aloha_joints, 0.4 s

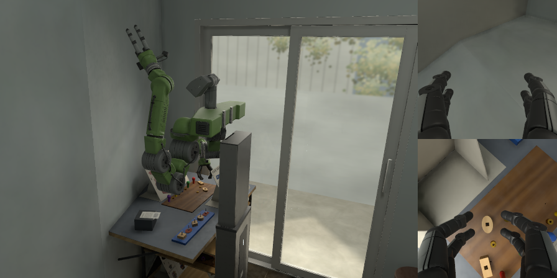R joints 59 29 34 22 48 -137 -50, 301 -593 122, -26 29 -92, 74 67 0, 49, tips 18 -33 146, 18 32 147, -18 32 146, -18 -32 147. L joints 85 45 86 65 -100 51 -135, 263 284 1101, 66 -31 68, 26 -76 -60, 126, tips 18 74 147, 18 -74 147, -18 -74 147, -18 74 147. Torso joints 823. Base. Camera -584 1520 1099, 36 -89 -28, -92 -38 2
[1.486, 0.786, 1.509, 1.141, -1.737, 0.885, -2.354, 1.00, 0.018, 0.074, 0.147, 0.018, -0.074, 0.147, -0.018, -0.074, 0.147, -0.018, 0.074, 0.147, 1.024, 0.503, 0.593, 0.388, 0.832, -2.392, -0.868, 0.39, 0.018, -0.033, 0.146, 0.018, 0.032, 0.147, -0.018, 0.032, 0.146, -0.018, -0.032, 0.147, 0.823, 0.000, 0.000, 0.000]

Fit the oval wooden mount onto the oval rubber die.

[1.486, 0.786, 1.509, 1.142, -1.736, 0.885, -2.355, 1.00, 0.018, 0.074, 0.147, 0.018, -0.074, 0.147, -0.018, -0.074, 0.147, -0.018, 0.074, 0.147, 1.017, 0.465, 0.600, 0.431, 0.802, -2.397, -0.945, 0.39, 0.018, -0.033, 0.146, 0.018, 0.033, 0.147, -0.018, 0.032, 0.147, -0.018, -0.033, 0.147, 0.823, 0.000, 0.000, 0.000]
